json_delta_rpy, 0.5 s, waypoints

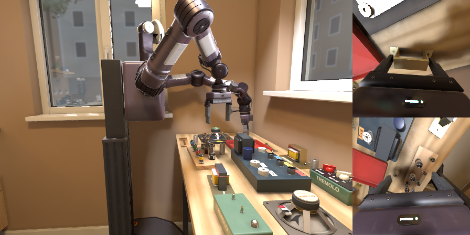R 368 -190 196, -1 0 -100, -90 -44 0, 110. L 667 132 47, 9 -5 -99, 51 86 0, 97. Base. Camera 84 -1007 338, 11 98 -15, 99 -12 -2

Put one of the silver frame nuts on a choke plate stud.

{"right": {"position": {"x": 0.0, "y": -0.1, "z": 0.1}, "grip": 0.97}, "left": {"position": {"x": -0.1, "y": -0.1, "z": -0.2}, "rotation": {"roll": -0.1, "pitch": -0.3, "yaw": 0.0}, "grip": 0.79}, "base": {"forward": 0.0, "left": -0.1, "turn_left": 0.0}}
